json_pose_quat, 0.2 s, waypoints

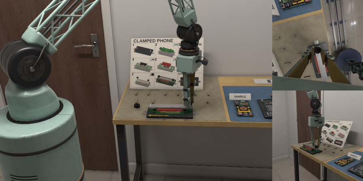R 501 -546 75, 0 0 -100, -93 36 0, 30. Base. Camera -931 -530 801, 89 15 -42, 14 -99 -6
{"arm": {"position": [0.501, -0.546, 0.075], "rotation": [0.001, 0.564, -0.826, 0.001], "gripper": 0.030}, "base": [0.000, 0.000, 0.000]}

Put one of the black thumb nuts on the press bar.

{"arm": {"position": [0.500, -0.546, 0.075], "rotation": [0.001, 0.412, -0.911, 0.001], "gripper": 0.021}}
